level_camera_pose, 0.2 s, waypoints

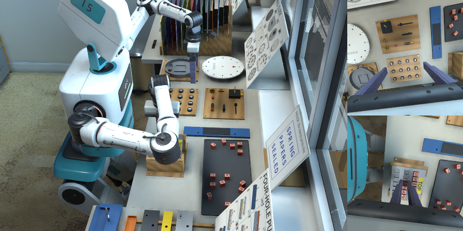R -87 1087 1227, 0 100 0, 99 0 -11, 17. L 48 1012 1578, 0 100 0, -12 0 -99, 128. Base. Camera 1958, -3 62 78, 100 5 0
R478772557500600500599500489017 L512753645500600500488500401128 B500500500

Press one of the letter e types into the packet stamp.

R479773557500600500599500489000 B499500500
